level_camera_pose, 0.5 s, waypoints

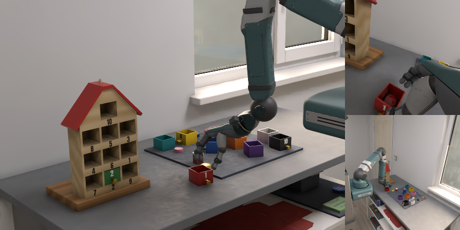R 86 573 1595, -40 89 -19, -59 -10 80, 59, tips 15 10 124, 21 84 125, 4 84 126. Base. Camera 638, -1 26 97, 100 3 0
R521643649460589481441490580059t500500500i500500500m500500500 B500500500

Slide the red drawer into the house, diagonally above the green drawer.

R522641649461591484438488577060t500499500
